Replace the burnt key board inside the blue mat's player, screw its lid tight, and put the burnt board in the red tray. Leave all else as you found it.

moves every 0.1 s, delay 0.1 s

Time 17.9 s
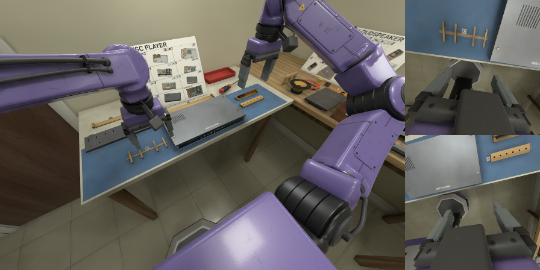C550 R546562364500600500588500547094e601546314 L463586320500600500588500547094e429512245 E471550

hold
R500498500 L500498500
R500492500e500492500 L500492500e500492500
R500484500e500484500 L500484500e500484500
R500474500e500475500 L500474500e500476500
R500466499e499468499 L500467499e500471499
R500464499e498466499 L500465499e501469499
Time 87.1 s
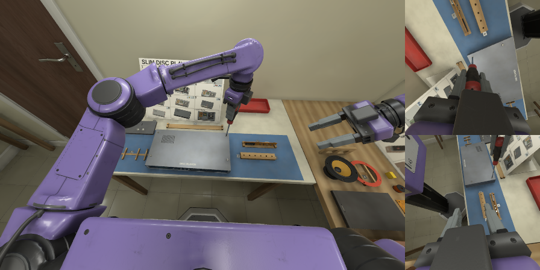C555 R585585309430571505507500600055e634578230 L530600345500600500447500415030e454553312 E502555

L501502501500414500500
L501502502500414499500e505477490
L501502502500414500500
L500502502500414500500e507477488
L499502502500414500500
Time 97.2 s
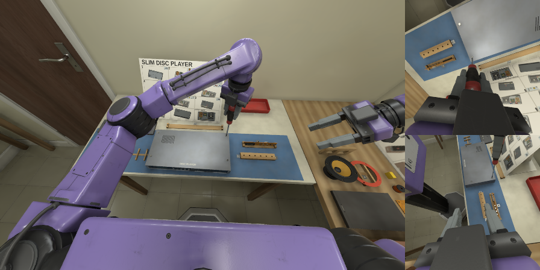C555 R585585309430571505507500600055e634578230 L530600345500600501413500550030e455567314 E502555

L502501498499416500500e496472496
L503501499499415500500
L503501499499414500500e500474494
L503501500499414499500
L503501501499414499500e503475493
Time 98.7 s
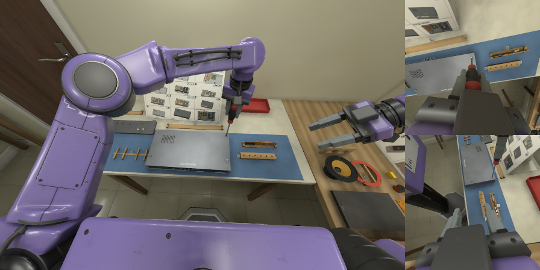C555 R585585309430571505507500600055e634578230 L531599346501600500595499468030e458538304 E502555

L497501500499415501500
L497501499499415500500
L498501499499419500500e513484484
L498501499500439500500
hold
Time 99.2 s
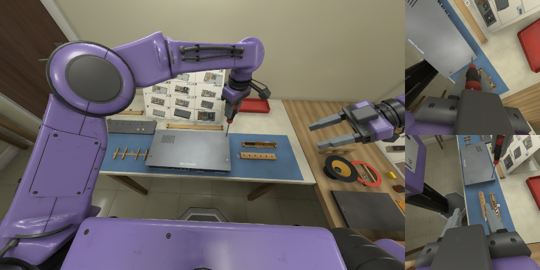C555 R585585309430571505507500600055e634578230 L530599346501600500571499570030e462531299 E502555

L500501500500484500500
hold
hold
hold
L500498500
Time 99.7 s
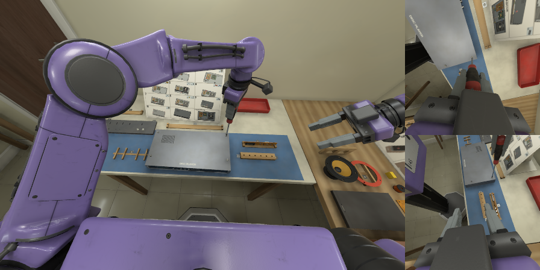C555 R585585309430571505507500600055e634578230 L530599346501600500553499585030e463530297 E502555

L500495500500505500500
L501495500500526500500
L501495500500550500500e492510511
L502497500500570500500e489515516
L502499500500580500500
L502499500500583500500e489520518
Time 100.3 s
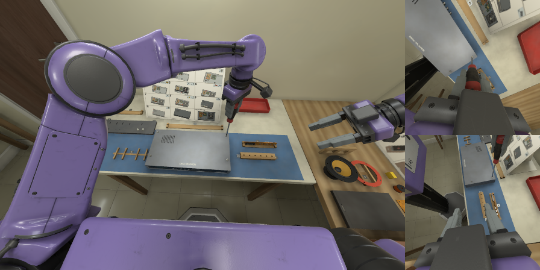C555 R585585309430571505507500600055e634578230 L530598346500600500581500558030e461531299 E502555

L502500499500585500500
L502500499501585500500
L501500498501586500500e491522515
L501500498501585500500
L500500497500586500500e492525514
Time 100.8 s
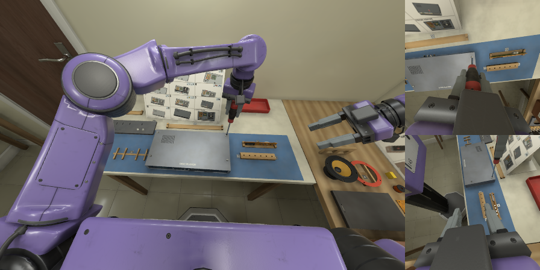C555 R585585309430571505507500600055e634578229 L531598346501600500589500454030e457539305 E502555

L500499498500585500500
L499500497500586500500e494527513
L499500498501585500500
L498500498501586500500e495527511
L497500499501585500500
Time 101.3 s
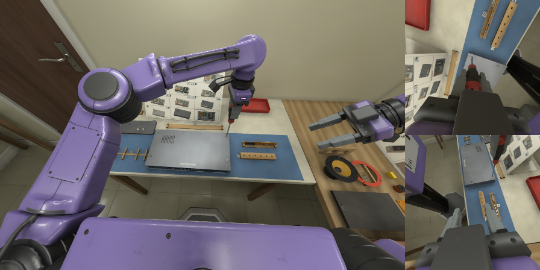C555 R585585309430571505507500600055e634578230 L531598345500600500496500400030e455548310 E502555

L497500499500586500500e498528508
L497500499500585500500
L497500500500586500500e501529506
L497500500501585500500
L497500501501586500500e504530504
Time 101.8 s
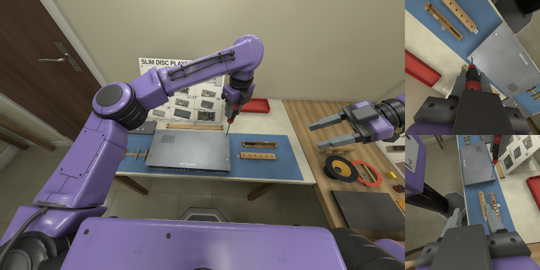C555 R585585309430571505507500600055e634578230 L530598344500600500408500460030e454558313 E502555

L498500501501585500500
L498500502500581500500
L499503502500560500500
L499506501500532500500e501507501
L500506500500491500500e496497500
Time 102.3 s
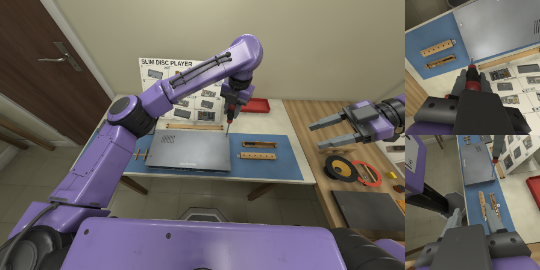C555 R585585309430571505507500600055e634578230 L529598345500600500421500561030e455567314 E502555

L500504499500457500500e494484500
L501502498500432500500e495478499
L502501498500421500500
L503501498499416500500
L503501499499415500500e499472495
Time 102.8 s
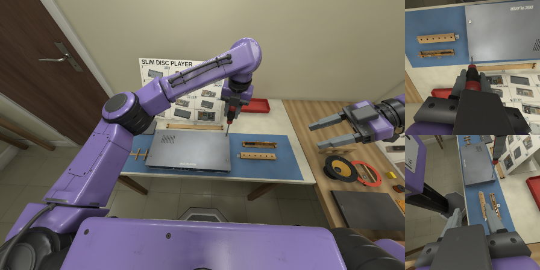C555 R585585309430571505507500600055e635578230 L530599345500600501402500521030e454563314 E502555

L503501500499414499500
L503501500499414499500e502476494
L503501501499414499500
L503501502499415500500e503476490
L502501502499415500500
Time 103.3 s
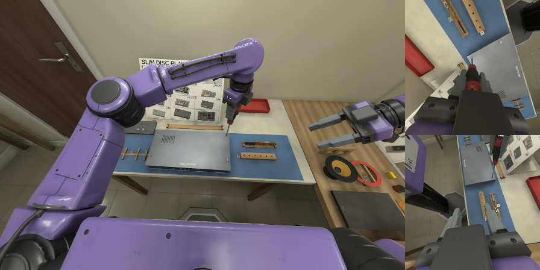C555 R585585309430571505507500600055e635578230 L531599345500600500439501421030e454552312 E502555

L501501503500415500500e506477490
L500501503500414500500
L500501503500414500500
L499501503499414500500e509478487
L499501503499414501500e510481487
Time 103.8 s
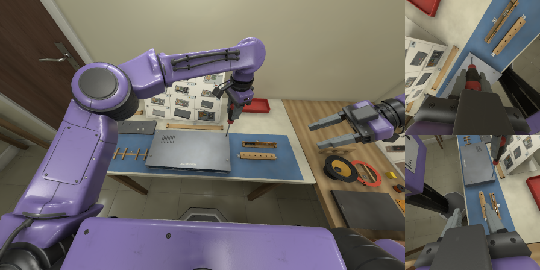C555 R585585309430571505507500600055e634578230 L531599345501600500544500410030e456543307 E502555

L498501502499414501500e509484489
L498501502499414501500
L497501501499415500500e510483487
L497501500499415500500
L497501499499415500500e511483484
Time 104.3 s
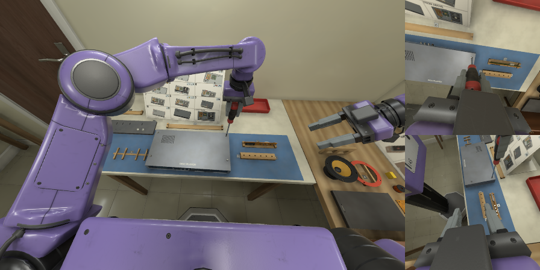C555 R585585309430571505507500600055e634578230 L531599346501600500600499502030e459535302 E502555

L498501499499419501500
L498501499500439501500
L499501499500463501500
hold
hold
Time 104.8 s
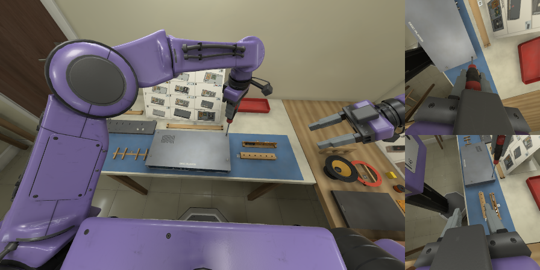C555 R585585309430571505507500600055e634578230 L530599346500600500558500582030e463529297 E502555

L499502500500499500500
hold
hold
hold
L500498501
L500495500500505500500
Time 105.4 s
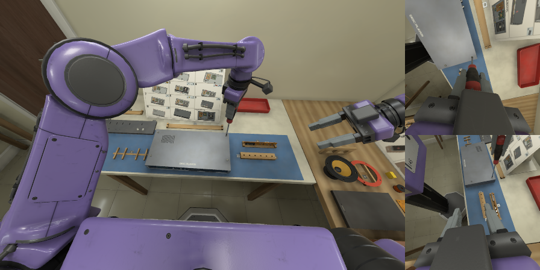C555 R585585309430571505507500600055e634578230 L530599346501600500553499585030e464529296 E502555

L501495500500526500500e495505507
L501495500500550500500e491510512
L502497500500570500500e488515517
L502499500500580500500
L502499500500584500500e489519517
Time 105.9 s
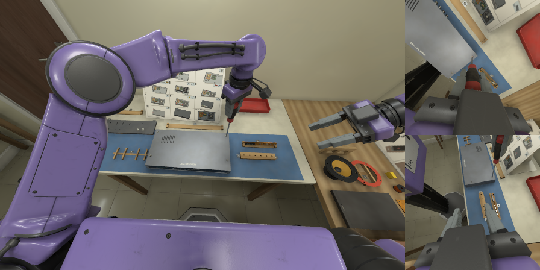C555 R585585309430571505507500600055e634578230 L530598346500600500587500550030e462531299 E502555

L502500499501585500500
L502499499501585500500e489522516
L502500498501585500500
L501500498500585500500
L500500498500586500500e492524514
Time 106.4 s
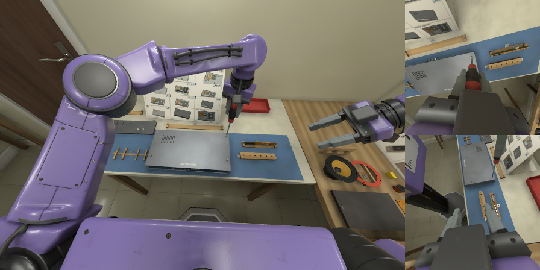C555 R585585309430571505507500600055e634578230 L531598346500600500583500444030e458539305 E502555

L500500497500586500500
L499500497500586500500e492526512
L499500497501585500500
L498500498501585500500e496527511
L497499499501585500500
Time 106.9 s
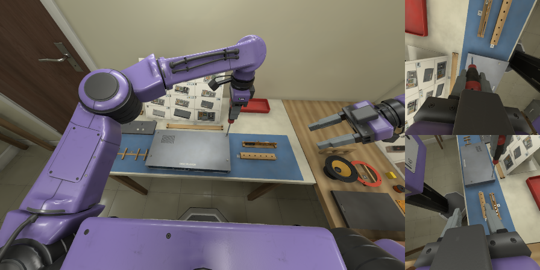C555 R585585309430571505507500600055e634578229 L531598345500600500485500401030e455548309 E502555

L497500499500586500500e498529509
L497500500500586500500
L497500500500586500500e500529506
L497500500501585500500
L497500501501585500500e503530504
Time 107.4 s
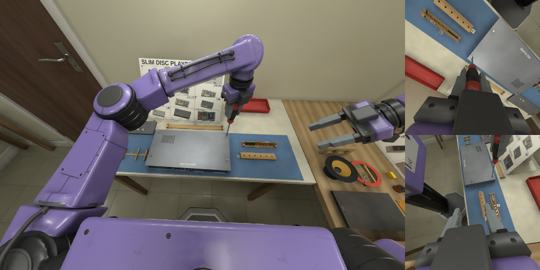C555 R585585309430571505507500600055e634578229 L530598344500600500404500470030e454558313 E502555

L498500501501585500500
L498500502500582500500
L499503502500561500500
L499506501500532500500
L500506500500491500500
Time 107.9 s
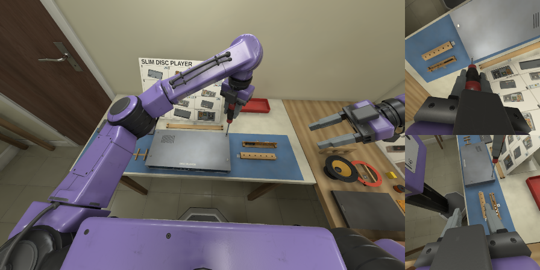C555 R585585309430571505507500600055e634578230 L529598345500600500424500565030e455567314 E502555

L500504499500456500500
L501502498499432500500
L502501498500420500500e494472497
L502501498499416500500
L503501499499415500500e499474495
